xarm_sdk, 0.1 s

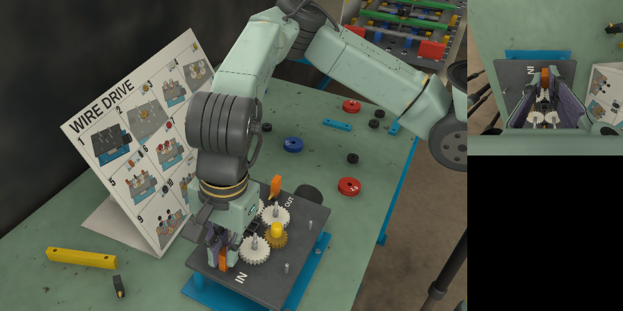R 501 380 946, 0 0 -100, 100 0 0, 11. Base. Camera 300 706 1467, 38 -66 -65, -87 -49 0
arm.set_servo_cartesian([501.1, 380.5, 946.1, 179.9, 0.0, 90.2])
arm.set_gripper_position(78)
base.move(0.0, 0.0, 0.0)

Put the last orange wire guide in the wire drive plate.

arm.set_servo_cartesian([501.1, 380.5, 945.1, 179.9, 0.0, 90.2])
arm.set_gripper_position(186)
base.move(-0.1, -0.1, 0.0)
